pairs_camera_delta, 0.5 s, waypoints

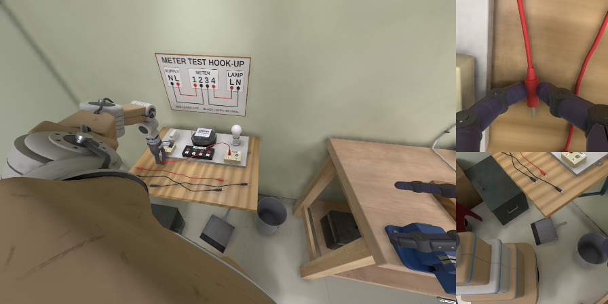R 295 94 254, -58 16 80, 71 -38 59, 126, tips 0 -74 146, 0 74 147. L -353 49 825, -3 70 72, 3 72 -70, 7, tips 0 12 145, 0 -12 146. Base. Camera 646, 0 -70 -71

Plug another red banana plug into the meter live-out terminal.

R: position x=+0 y=+0 z=-1 rotation rx=+0.1 ry=+0.0 rz=+0.0 | L: position x=+158 y=-32 z=-54 rotation rx=+9.5 ry=+5.1 rz=+4.5 grip=-7 thumb thumb_x=+0 thumb_y=-7 thumb_z=-3 index index_x=+0 index_y=+11 index_z=-4 | base forward=+0 left=+0 turn_left=+0.0
